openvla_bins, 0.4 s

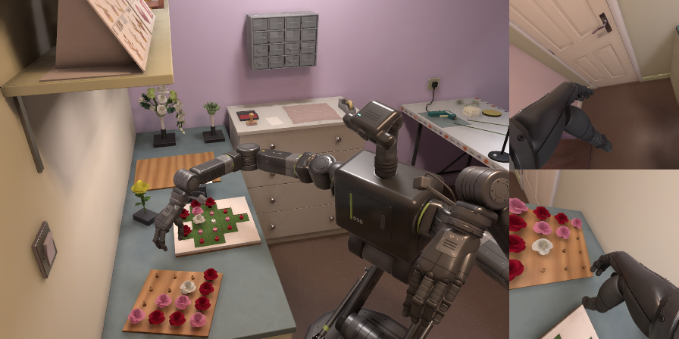R -288 252 1363, 3 88 47, -69 36 -63, 53, tips 15 12 124, 24 81 125, 6 80 125, -10 40 66, -22 39 59. L 315 232 719, 3 88 47, 74 -33 58, 96, tips 15 12 123, 21 -106 124, 4 -106 125, -13 -107 122, -28 -104 102. Base. Camera 973, -3 -88 -48

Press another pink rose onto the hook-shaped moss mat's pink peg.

109 163 64 129 147 139 141 128 128 128 128 128 128 128 128 128 128 128 128 128 128 128 128 128 128 128 128 128 255 128 128 128 128 128 128 128 128 128 128 128 128 128 128 128 128 128 128
